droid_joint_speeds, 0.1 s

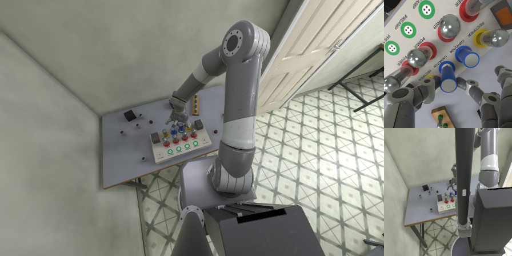R joints 15 43 39 124 -63 35 1, 477 153 929, 3 4 -100, 57 82 5, 26, tips 0 -25 175, 30 99 174, 0 24 177, -30 101 173. Torso joints 876. Camera 5 146 1727, 48 -8 -87, -16 -99 0

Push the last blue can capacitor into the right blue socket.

[-0.02, 0.04, -0.04, -0.01, -0.04, -0.04, 0.04, 0.93, 0.000, 0.000, 0.000, 0.000, -0.011, 0.010, 0.000, 0.000, 0.000, 0.000, -0.015, -0.001, 0.000]
